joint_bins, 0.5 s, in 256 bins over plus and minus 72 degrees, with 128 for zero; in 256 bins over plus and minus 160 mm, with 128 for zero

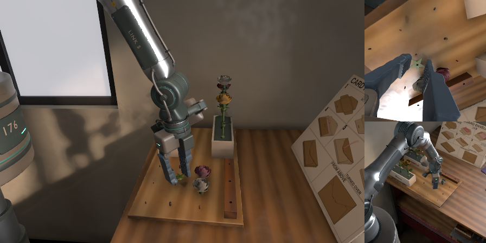R joints 9 65 88 13 22 34, 640 -70 871, 10 7 -99, 81 57 12, 33. Torso joints 377. Base. Camera 630 -675 1302, 2 91 -41, 100 -4 -4

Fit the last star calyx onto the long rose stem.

123 109 135 127 147 70 80 128 128 128 128
